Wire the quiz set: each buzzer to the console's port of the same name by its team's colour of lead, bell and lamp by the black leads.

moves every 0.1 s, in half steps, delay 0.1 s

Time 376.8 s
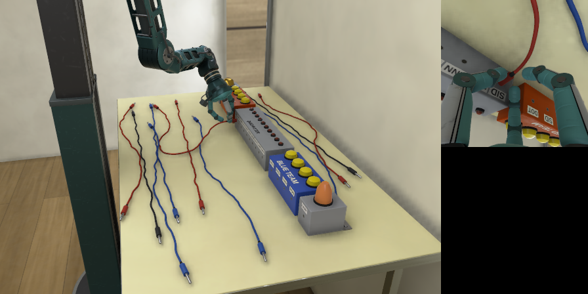C527 R503645601527595514461497592029t500478652i521512653m481511652e449575553

R476468423507526509500t500501500i497499499
R479474394504536509500
R480482377503542511500
R482488373501546510500
R485494372500548507500
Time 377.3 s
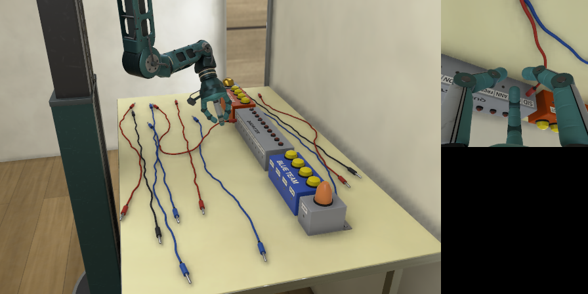C527 R497639575522597511492491599027t500479652i519511652m481511653e438576537

R490496373500550507500
R491498371499550509500
R489498370499550509500
R489500370500550507500
R491500371500552507500
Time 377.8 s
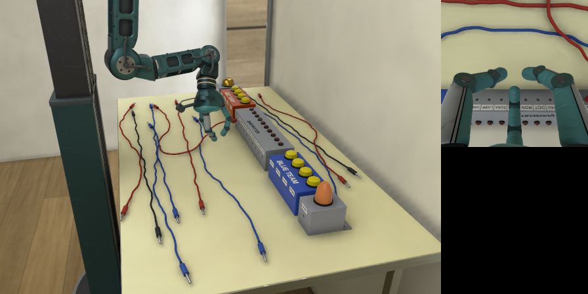C527 R493638541518598503537490592027t500479652i519511652m481511653e427575536

R489500370499552509500
R489500370499552509500
R489500370499554509500
R490502368501556510500
R488504367501556510500
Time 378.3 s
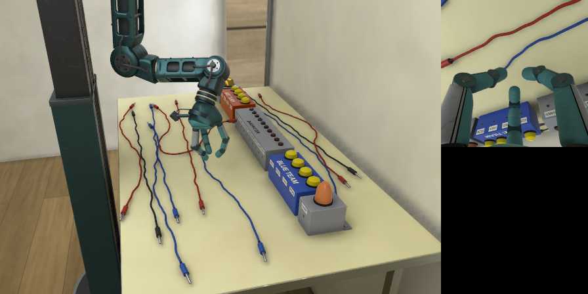C527 R490638507511599499576493564027t500479652i519511652m481511653e436576543

R484506370501556510500
R484512386501554510500
R486516403504548509500
R490522431502540508500
R493526454500530507500
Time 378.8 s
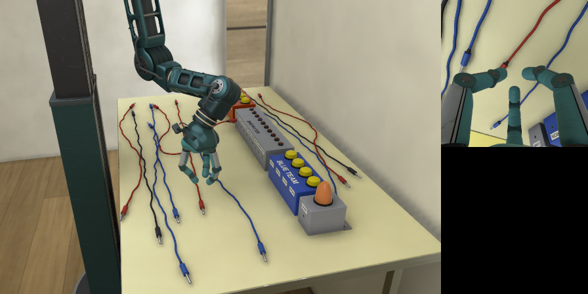C527 R485642480502600500597498524027t500479652i519511652m481511653e453574530

R496520479500518504500
R500506493
R500500500
hold
R502504501
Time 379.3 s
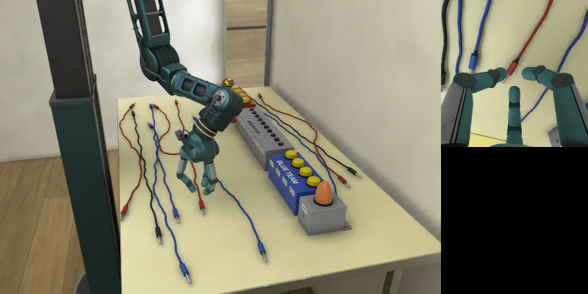C527 R485644478501600500599500516027t500479652i519511652m481511653e456574526

R503524502501498503500
R507544504
R505548503
R502538504
R502524501
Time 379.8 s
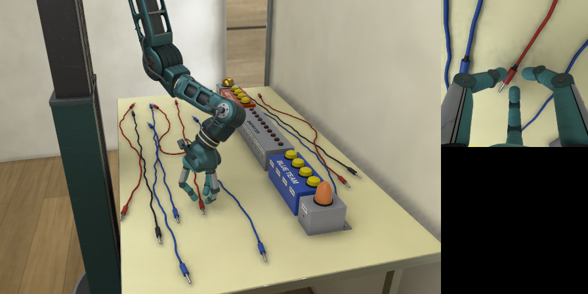C527 R486653478499600500599501517027t500479652i519511652m481511653e459573524

R500516500
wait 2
R500500500
hold
Rt500502500i498499500m503499500
Rt500504500i496498500m504497500
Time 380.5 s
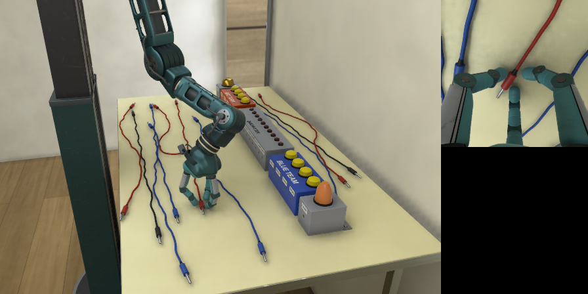C527 R486655478499600500599501517027t500479652i519511652m481511653e459572524

Rt500504500
Rt500504500i496498500m505497500
Rt500504500i496498500m505497500
Rt500499500i496498500
Ri496498500m506496499
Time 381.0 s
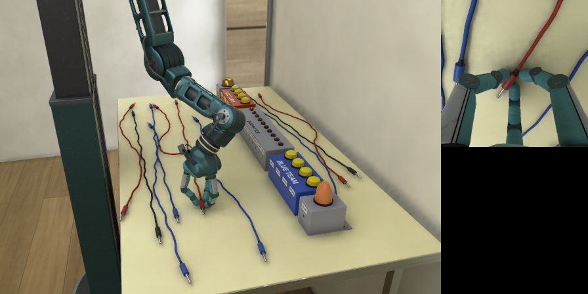C527 R486655478499600500599501517016t500483653i514508652m486508654e459572524

Ri496498500m502499499
Ri496498500
Ri496498500
Rt500507497i493496496m510494495
Rt500518491i480488485m524486484
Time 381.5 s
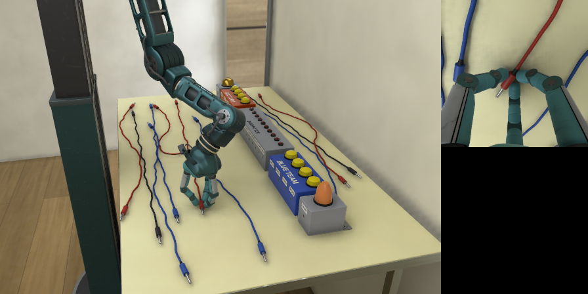C527 R486655478499600500599501517013t500481653i510506653m487507653e459572524

Rt500523488i475486480m527484480
Rt500522488m521488485
R500500500t500523487m520488485
Rt500524487i479487483m521487484
Rt500524486i478486482m521487483
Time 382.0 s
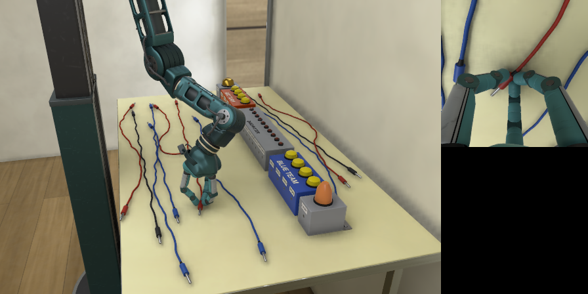C527 R486655478499600500599501517004t500483652i506504650m494504650e459572524

Rt500525486i478485482m522486483
Rt500525485i477485481m522486482
R500498500t500526485i477484480m523485481
R501482503498494499500t500526484i476484479m524485480
R500460507499490497500t500527483i476483478m524484479
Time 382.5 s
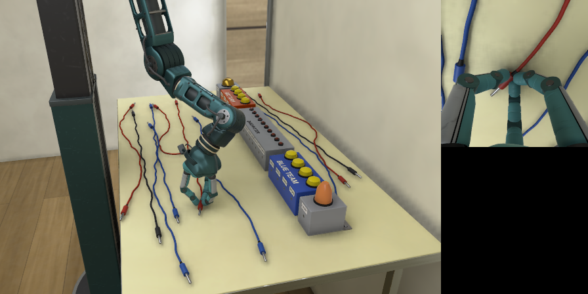C527 R486655478499600500598501517004t500483652i506503650m494504650e459573525

R500436516498480496500i476483478m525484479
R501416529496470495500t500529482i474482476m526483477
R506410557497456493500t500530481i473481474m527482475
R509414582498444492500i473481474m527482475
R513438608500438493500i474480474m527481475
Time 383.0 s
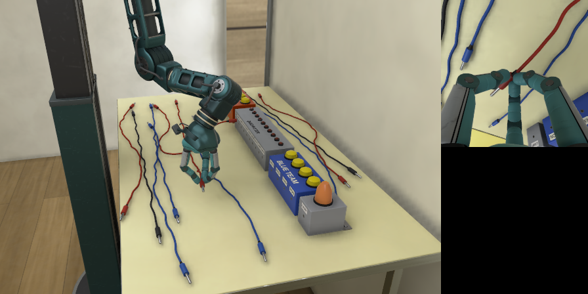C527 R487636487504600498590497543004t500483651i506503650m494504650e446576538

R514462622500436493500i474480474m527481475
R514488629502436492500i474480474m527481475
R516504630506438494500i474480474m527481475
R516514630507440497500i474480474m527481475
R515520632504442498500i474480474m526481475
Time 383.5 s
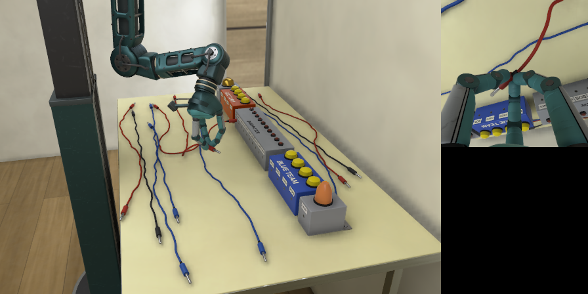C527 R491630519510599502553493584003t500483651i506503650m494503650e428575542

R515526632503444499500t500530480i475480474m526481475
R515528632504446500500i475479474m526481475
R515528632503446502500i475479474m526481475
R515530632503446502500t500529481i475479474m526481475
R516532630501446503500i475479475m526481476
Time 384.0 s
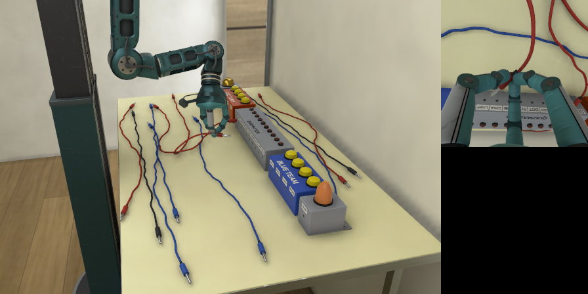C527 R494635549507599507512492599003t500484651i506503650m494504651e431575536

R517532629498446503500i475479475m526481476
R518532615495450501500i475479475m525481476
R517532596493458500500i475479475m525481476
R516532568491470499500t500530481i475479475m525481476
R514530543491478499500i476479475m525481476
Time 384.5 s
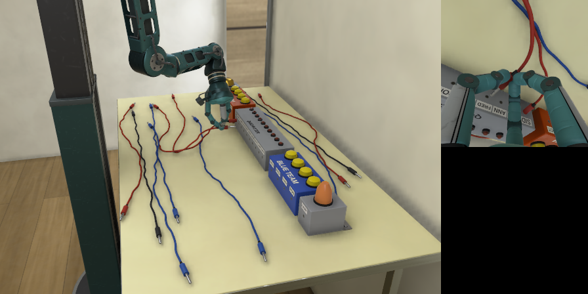C527 R498644579502600505468496595003t500484651i506503650m494504651e446576546

R508520521496488500500t500529481i476479475m525481476
Ri476479475m525481476
Ri476478475m525481477
Ri476478475m524481477
Rt501530480i476478475m524481477
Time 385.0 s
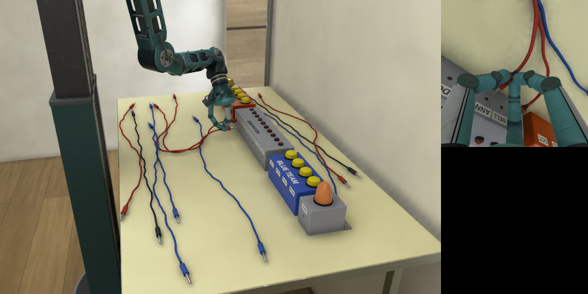C527 R500648585502600501458500591003t500484651i506503650m494504651e450575551

R502500501i476478475m524481477
R509502501i476478475m524481477
R515502502t501529481i476478475m524481477
R518500501i476478475m524481477
R517500503i477478476m524481478
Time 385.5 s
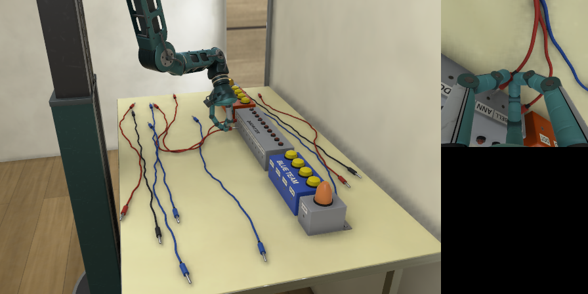C527 R501648585502600501458500591003t500484651i506503650m494504651e451575552

R516500505i477478476m523481478
R514500504t501530480i477478476m523480478
R509500501498500499500i477477476m523480478
Rt501529481i477477476m523480478
Rt501529481i477477476m523480478
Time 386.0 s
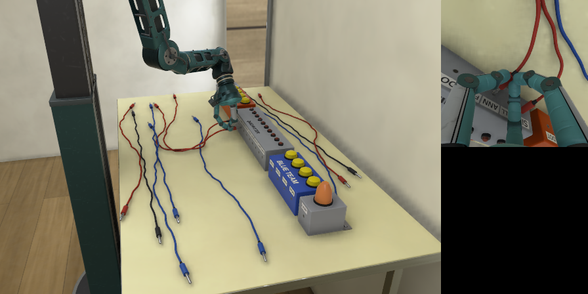C527 R505648586502600501458500591003t500484651i506503650m494504651e453574554

Ri477477476m523480479
R502500501501500498500t501530480i477477476m522480479
R506498501503500490500t501530480i477477476m522480479
R510498503505500480500t501530480i478477476m522480479
R513498505506500474500t501530480i478477476m522480479
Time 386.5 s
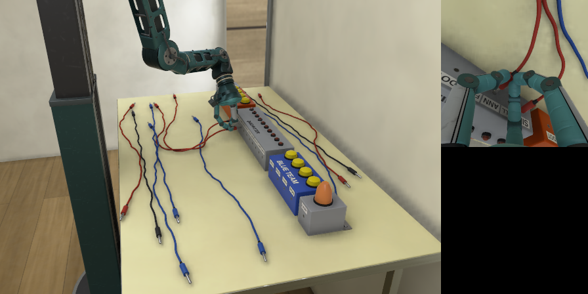C527 R505648586507600501458501591003t500484651i506503650m494504651e451575552

R518498506507500472500t501530480i478477476m522480479
R523496509507500472500t501530480i478477476m522480478
R524494510505500475500t501531479i478477477m522480479
R530492513505500480500t501529481i478477477m522480479
R536492517506500482500t500527483i470483472m531482470
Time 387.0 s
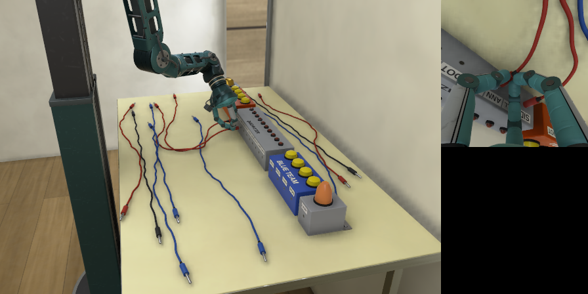C527 R507648587525597505458506591003t500484651i506503650m494504651e448575549

R540490519
R536492517
R533494515503500499500
R534494513503502499500
R532496512503500499500
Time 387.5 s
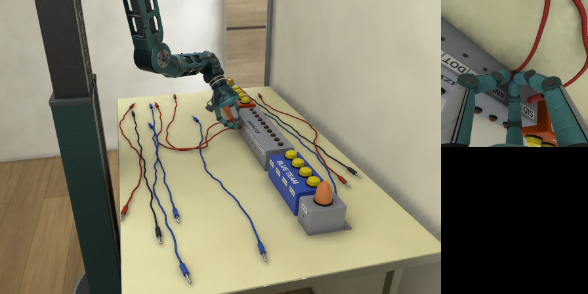C527 R510647588528596506458507591003t500484650i507504651m495503651e449575551

R532498509502500497500
R524500507
R519502504
R511502502
R505504499502500497500
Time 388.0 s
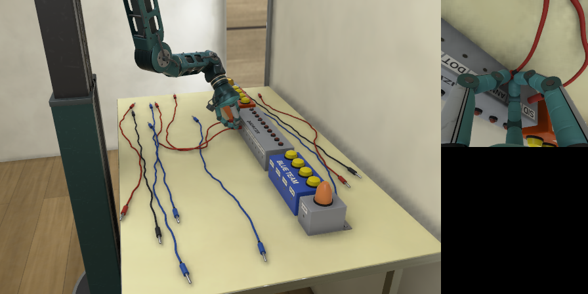C527 R510647588527596506459506591003t500484650i507504651m495503651e449575550

R505504499
hold
hold
R503502499t500514493i483490488m517490487
R500500500500500500500t500499500i499500500m501500500
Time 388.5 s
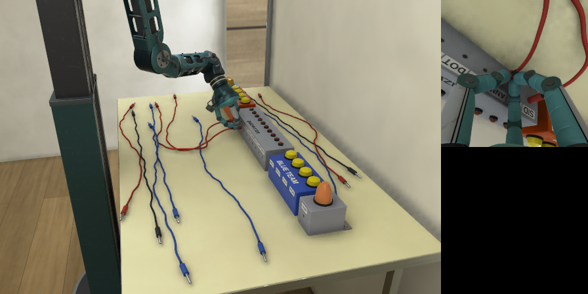C527 R510647587528596507459506591003t500484650i507504651m495503651e448575549

R498500499i501501500m499500500
R497500498t500499500i502501500m499501500
R492496498t500499500i502501500m498501500
R487490495499502502500t500498500i502501500m498501500
R479478481500508504500t500494500i508505500m491505500
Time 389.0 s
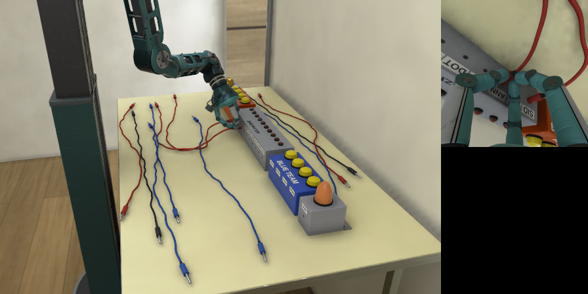C527 R509647587528596507459506591008t500482651i509505651m492504651e447576548

R470470461500514507500t500495501i509505501m490506501
R463468429499526509500t500497501m491505501
R460472402498536511500t500501501
R461482386498544511500i502501501
R464488381499546509500m499501500
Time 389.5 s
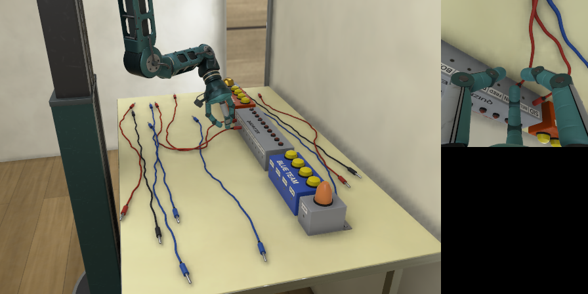C527 R501640573522597502475504597025t500477652i517510652m483510652e441576540

R465494379499548509500
R466496377500550507500
R469500377499550506500
R469502377499550506500
R469502377500550507500
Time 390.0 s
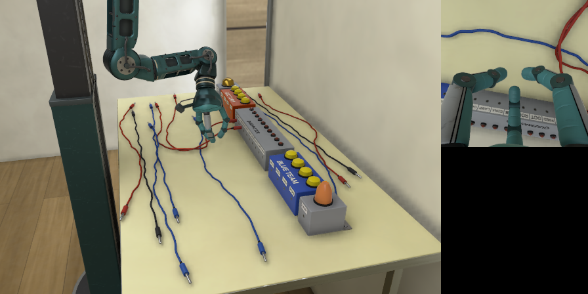C527 R490639538513599494522503597026t500478652i518511653m482511652e425574535

R469502377500550507500
R469502377500550507500
R469504377500550504500
R468504374500550504500
R466506373501552505500
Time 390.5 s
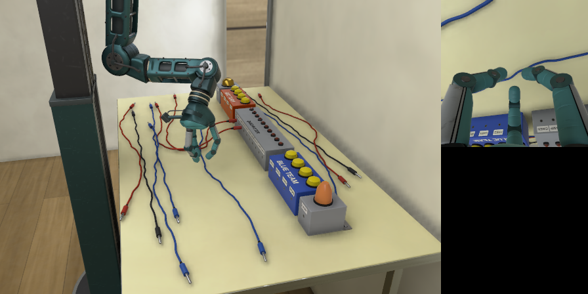C527 R481639506505600493563502578026t500478652i518511653m482511652e429575546

R463506374503552507500
R463508378504552505500
R464510392503548502500
R468512409503544502500
R475516432503536502500
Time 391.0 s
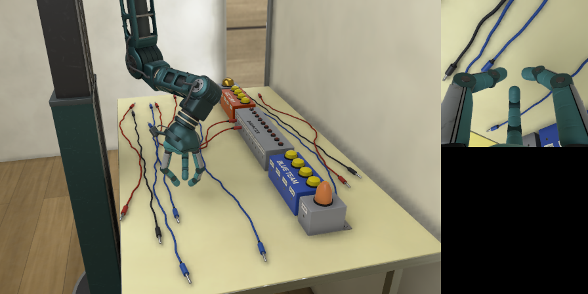C527 R471641477500600498591501542026t500478652i518511653m482511652e447576534

R481518454504528500500
R488512477503516499500
hold
hold
R502500501
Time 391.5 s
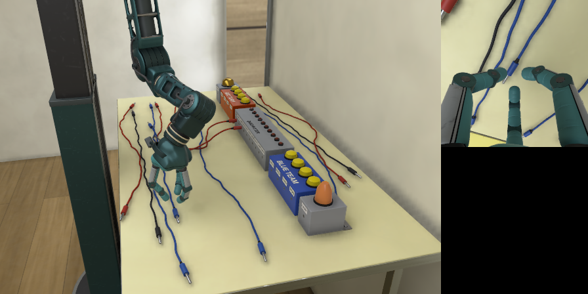C527 R468644468500600501597500526026t500478652i518511653m482511652e450575528

R502504501
R505526503
R506546506
R504548505498498499500
R502538504
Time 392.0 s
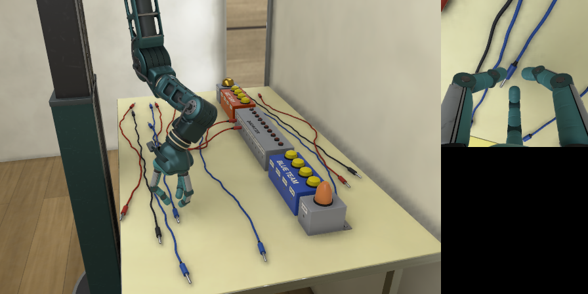C527 R469651469500600500596500526026t500478652i518511653m482511652e451574527

R501526503
R500516500
hold
hold
R500500500
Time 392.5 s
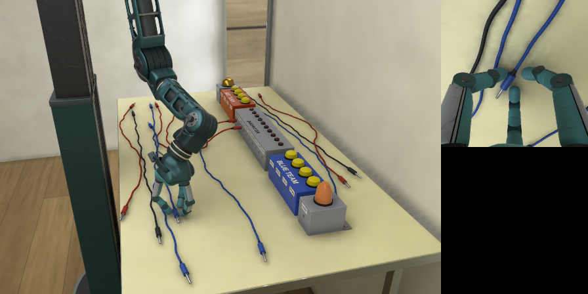C527 R469656469500600500596500527026t500478652i518511653m482511652e452574526

hold
Rt500502500i497499500m502499500
Rt500504500i496497500m504498500
Rt500504500
Rt500504500i495497500m504498500
Rt500504500i495497500m504498500
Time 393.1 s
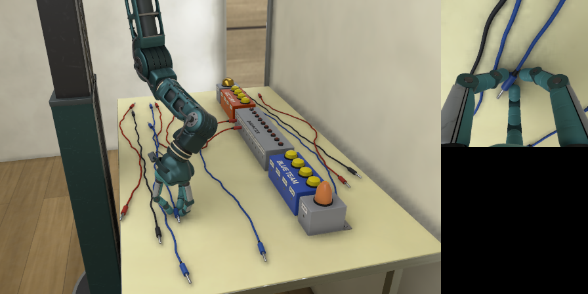C527 R469656469500600500596500527018t500482652i514508653m484509653e452574526

Rt500499500i495497500m504497500
Ri495497500m500500499
Rt500506497i493496496m507496496
Rt500518492i482489487m519489488
Rt500520490i481488485m521488486
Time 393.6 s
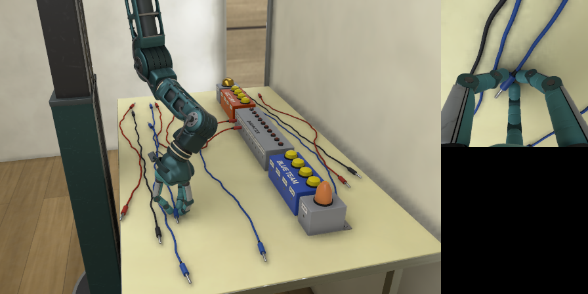C527 R469656470500600500596500527011t500483652i509505652m488507651e452574526

Rt500521489i478487483m521488485
Rt500522488i477487482m522488484
Rm521488485
hold
hold
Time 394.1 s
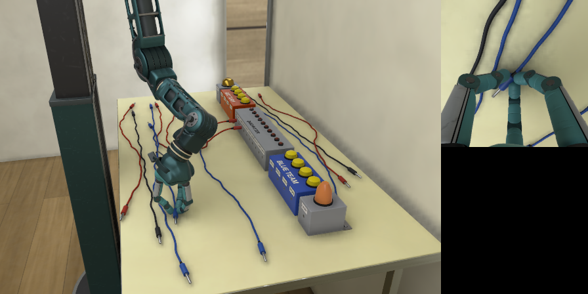C527 R469656469500600500596500527006t500483652i506504650m492504650e452574526

hold
R502484501500496500500
R503466502500490500500
R508450510500480500500
R516440516500470500500
R529436526500458500500t500524487i477487481m522487483
